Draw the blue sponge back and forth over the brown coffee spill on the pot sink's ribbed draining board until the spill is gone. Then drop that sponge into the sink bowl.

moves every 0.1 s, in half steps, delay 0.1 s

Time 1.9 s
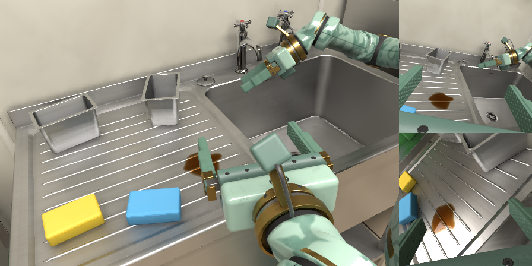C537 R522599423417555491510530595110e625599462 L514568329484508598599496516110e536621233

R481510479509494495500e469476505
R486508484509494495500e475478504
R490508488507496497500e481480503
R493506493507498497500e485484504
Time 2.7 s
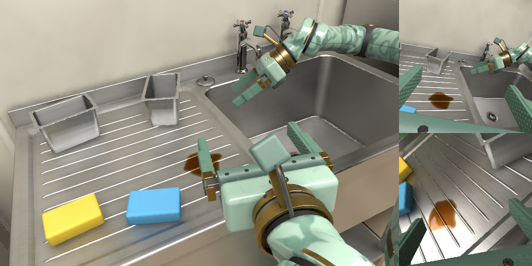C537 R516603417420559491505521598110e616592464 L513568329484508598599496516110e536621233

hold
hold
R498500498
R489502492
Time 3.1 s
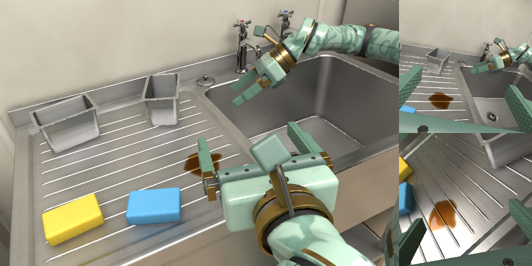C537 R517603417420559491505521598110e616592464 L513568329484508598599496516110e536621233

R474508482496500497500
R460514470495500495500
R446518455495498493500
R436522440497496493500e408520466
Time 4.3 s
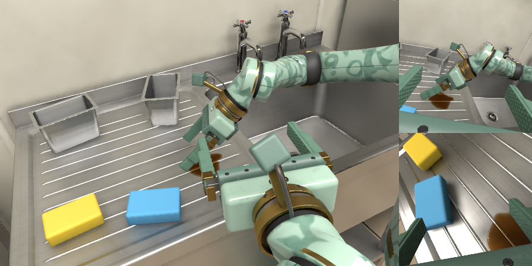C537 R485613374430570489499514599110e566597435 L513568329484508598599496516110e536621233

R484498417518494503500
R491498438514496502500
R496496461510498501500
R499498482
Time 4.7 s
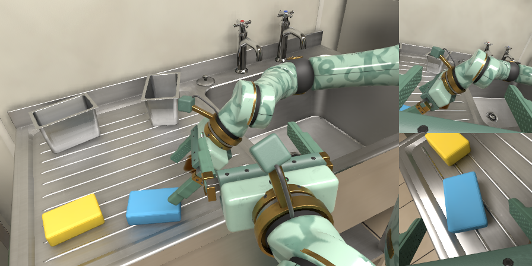C537 R481613356430571495495502600110e555593419 L513568329484508598599496516110e536621233

hold
hold
hold
hold
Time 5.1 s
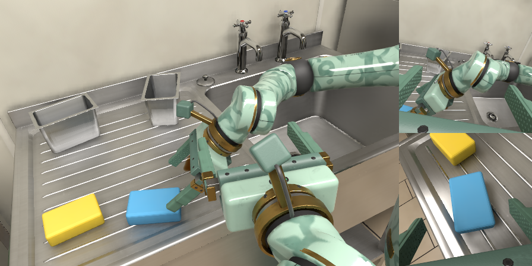C537 R481613354429571497495500600110e554592417 L513568329484508598599496516110e536621233

hold
R502498500
hold
hold
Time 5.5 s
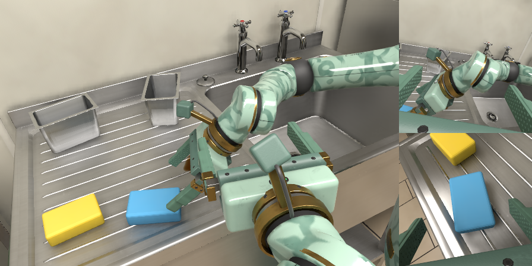C537 R481613354429571496495500600110e554593417 L513568329484508598599496516110e536621233

R500500500500500500497
R490508500
R475518502500500500492
R461532504
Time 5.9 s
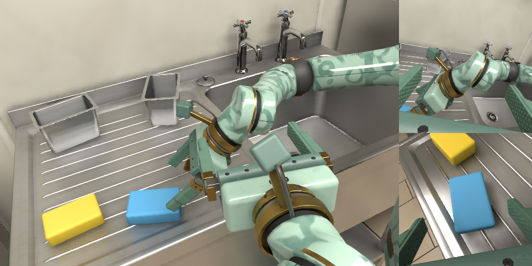C537 R480614354430571496495500600107e554593417 L514568329484508598599496516110e536621233

R453544505500500502494
R455550505
R461550502500500502497
R472542500
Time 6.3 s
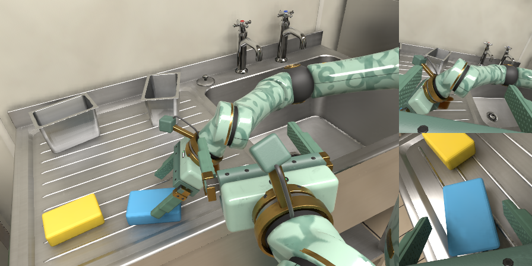C537 R471622355429571496495500600095e554596413 L513568329484508598599496516110e536621233

R484532500
R494514499
R500504500
hold
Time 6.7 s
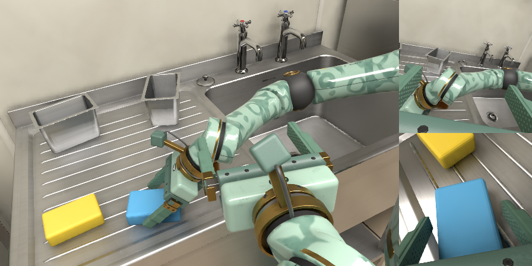C537 R467629355429570496495500600092e554598411 L513568329484508598599496516110e536621233

R500500500500500500460
R500498500500500500460
R500498500500500500480
hold
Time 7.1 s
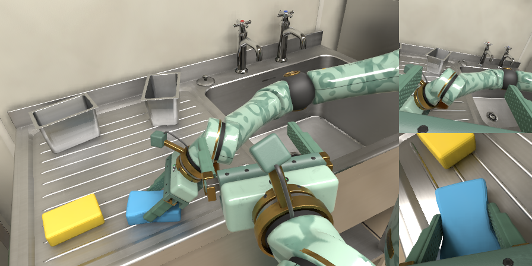C537 R467629355429570496495500600054e554598410 L513568329484508598599496516110e536621233

R502498500500500500497
R502490500
R500480500
R500470500
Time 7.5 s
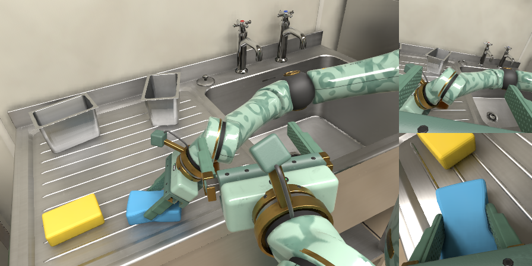C537 R467628355429570496495500600052e553598411 L513568329484508598599496516110e536621233

R502468500
R502480500
hold
R500498500
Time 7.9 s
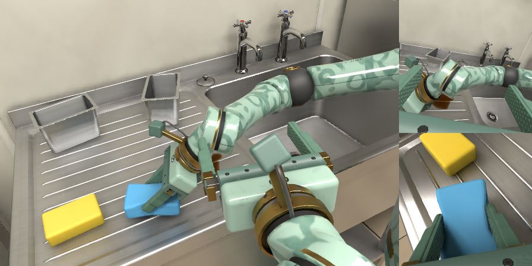C537 R467623355429570496495500600052e553596411 L514568329484508598599496516110e536621233

hold
R502498502
R508500511500494500500
R519500523500486500500
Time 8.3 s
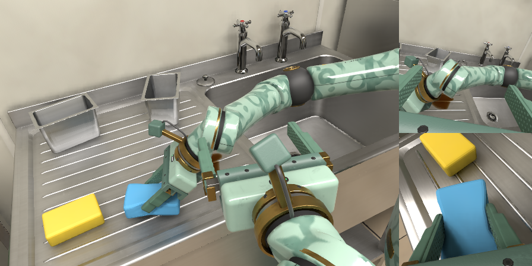C537 R467623355429570496495500600052e553596411 L513568329484508598599496516110e536621233

R529502537500476500500
R535502548500470500500
R538504554498468500500
R540504555498468500500
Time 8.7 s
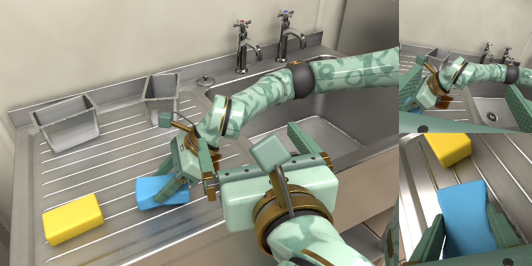C537 R472624362430570486480500598052e558597423 L513568329484508598599496516110e536621233

R541512553500470500500
R537520550500474500500
R527528536500484500500
R520530525500492500500
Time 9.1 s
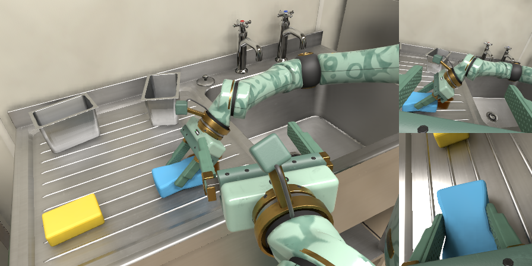C537 R480626373435570471460500592052e568598437 L514568329484508598599496516110e536621233

R535522521
R554510528
R575506538
R583504541
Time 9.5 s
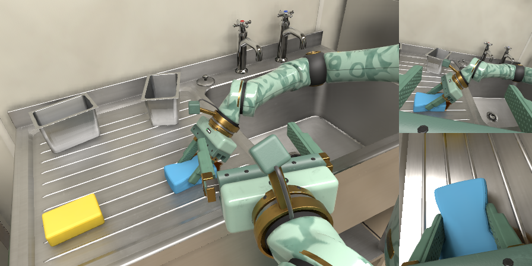C537 R487630378436570469456500590052e576600443 L513568329484508598599496516110e536621233

R579504536
R564504530
R514504512
R460504494
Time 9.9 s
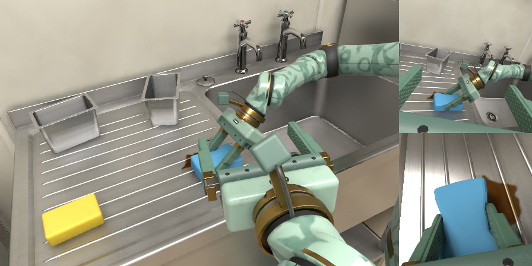C537 R502630386435570469457500590052e589600453 L514568329484508598599496516110e536621233

R420504484
R406504480
R412502479
R429502485
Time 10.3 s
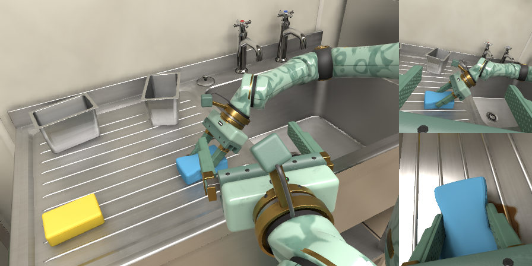C537 R489630384436570469456500590052e580600447 L514568329484508598599496516110e536621233

R476502509
R525502538
R558502559
R571504567
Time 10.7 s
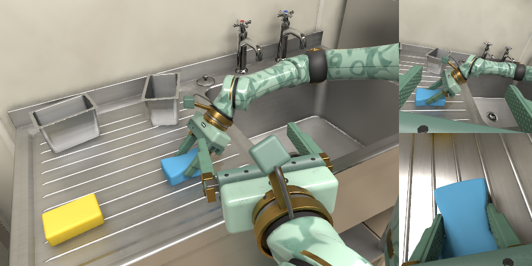C537 R484630385436570469456500590052e577599445 L513568329484508598599496516110e536621233

R567504563
R553504552
R509504522
R461504490
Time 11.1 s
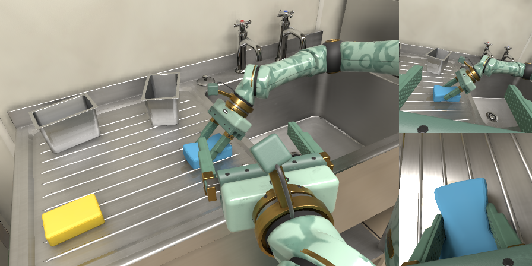C537 R496630397436570469456500590052e592597455 L514568329484508598599496516110e536621233

R428504467
R415504459
R421502462
R436502468
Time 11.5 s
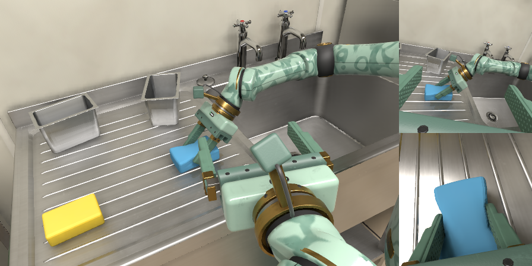C537 R485630393436570469456500590052e581598449 L514568329484508598599496516110e536621233

R488502486
R540502506
R576502520
R589502524
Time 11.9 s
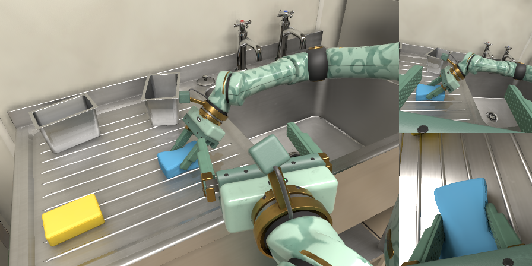C537 R481630390436570469456500590052e578598446 L513568329484508598599496516110e536621233

R588504521
R576500520
R554480518
R537456524
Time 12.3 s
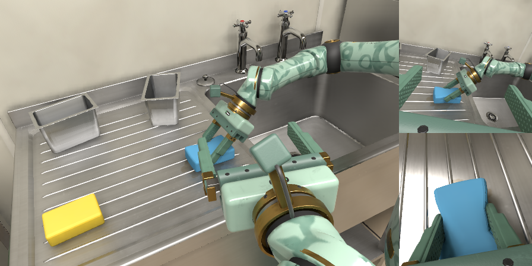C537 R498630394435570469457500590052e591598455 L514568329484508598599496516110e536621233

R540442540
R554446557
R558458559
R549472550
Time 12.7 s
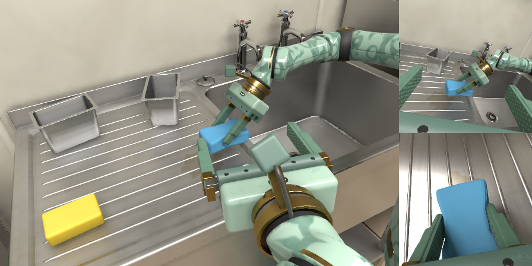C537 R508620403436570469457500590052e602591461 L513568329484508598599496516110e536621233

R528486529
hold
hold
hold
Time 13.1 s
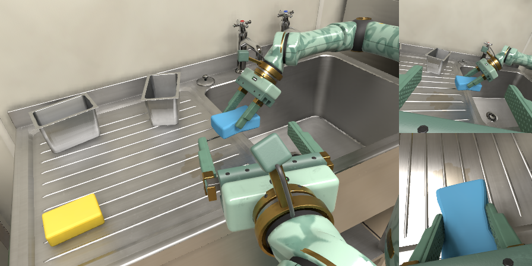C537 R514616409436570469456500590052e611587464 L514568329484508598599496516110e536621233

R520500517500504498500
R541500539501508496500
R562502558501512496500
R575506568503512494500
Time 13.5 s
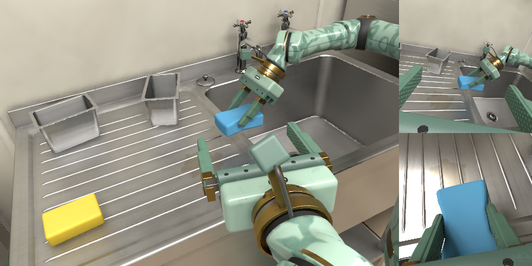C537 R518617413436571471459500591052e616586465 L513568329484508598599496516110e536621233

R580518573503514494500
R576534570503516494500
R568558561501516494500
R555574551501514494500
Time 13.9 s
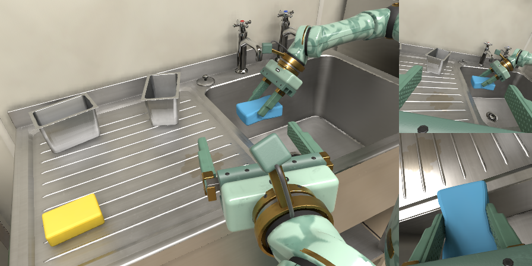C537 R533621428436574479469500595052e636579465 L514568329484508598599496516110e536621233

R539568538503512494500
R527550524503508496500
R514526512
R505510505500502498500
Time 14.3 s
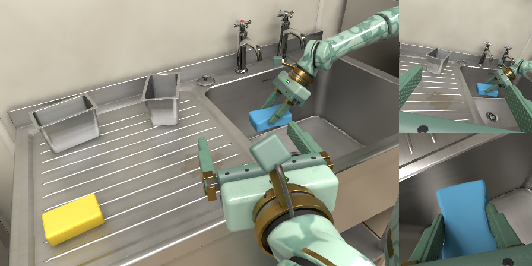C537 R542634436437576485477500597052e645576464 L513568329484508598599496516110e536621233

hold
hold
hold
hold
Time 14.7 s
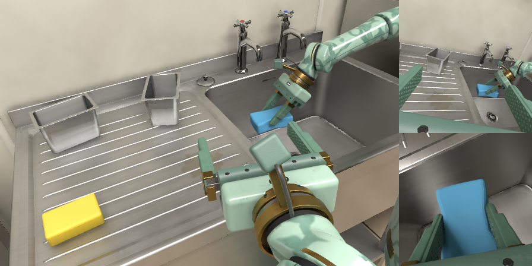C537 R543635437437577486478500597052e645576464 L513568329484508598599496516110e536621233

R500498498
hold
hold
hold
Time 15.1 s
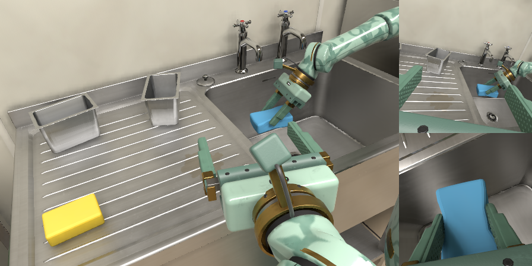C537 R543635437438577486478500597052e645576464 L514568329484508598599496516110e536621233

R500500500500500500532
hold
hold
hold
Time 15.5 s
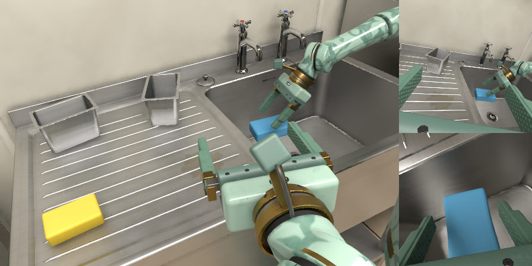C537 R543635437438577486478500597084e645576464 L514568329484508598599496516110e536621233

R502488500500500500505
R504470501
R508446501500500500508
R510426501
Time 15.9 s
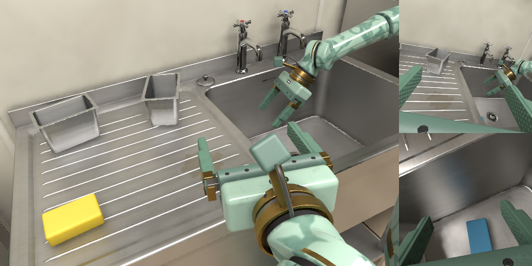C537 R543633437438577486478500597089e646575464 L513568329484508598599496516110e536621233

R512414502500500500509
R512412502
R510422501500498500504
R508442501
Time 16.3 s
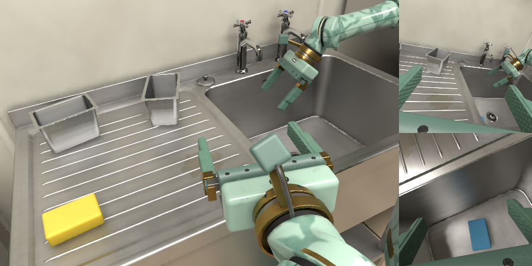C537 R545616437437577486478500598106e650571462 L514568329484508598599496516110e536621233

R504464501
hold
hold
R500500500
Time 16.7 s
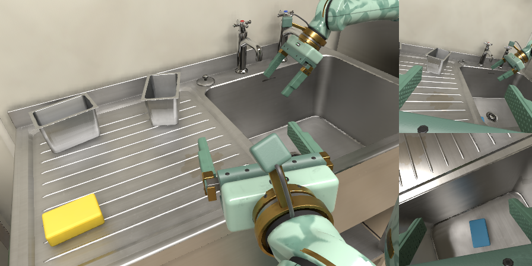C537 R546608437438577485477500597110e651569462 L514568329484508598599496516110e536621233

hold
hold
hold
hold
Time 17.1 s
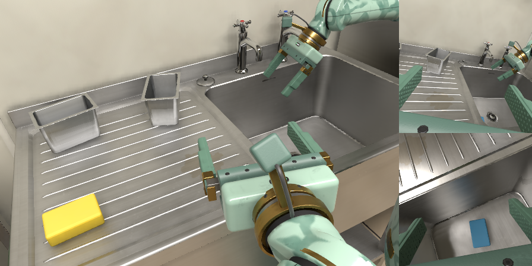C537 R546608437438577485477500597110e651570462 L514568329484508598599496516110e536621233

hold
hold
hold
hold
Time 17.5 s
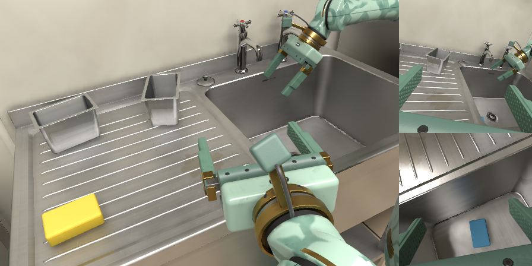C537 R546608437438577485477500597110e651570462 L514568329484508598599496516110e536621233

hold
hold
hold
hold
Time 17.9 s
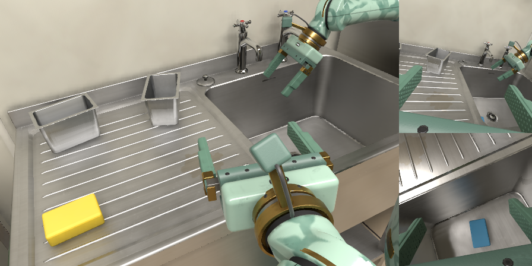C537 R546608437438577485477500597110e651570462 L514568329484508598599496516110e536621233

hold
hold
hold
hold
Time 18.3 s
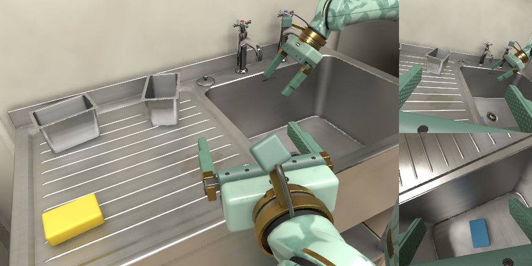C537 R546608437438577485477500597110e651570462 L514568329484508598599496516110e536621233

done
